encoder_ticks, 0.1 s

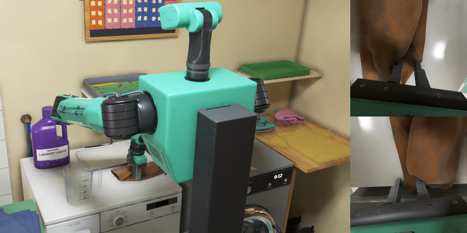R joints 53 36 -86 100 56 -77 -31, 507 -148 13, 2 1 -100, 99 13 2, 30. L joints 76 11 -116 89 74 -62 -6, 508 -8 14, 2 1 -100, -100 2 -2, 26. Torso joints 801. Base. Camera -1005 691 991, 80 -47 -38, -49 -87 5
2654,2461,1066,3183,2687,1176,1692,30,2911,2175,723,3055,2885,1346,1979,26,801,0,0,2048

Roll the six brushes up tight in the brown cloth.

2651,2462,1066,3183,2683,1185,1691,27,2910,2171,721,3054,2880,1343,1984,23,801,0,0,2048
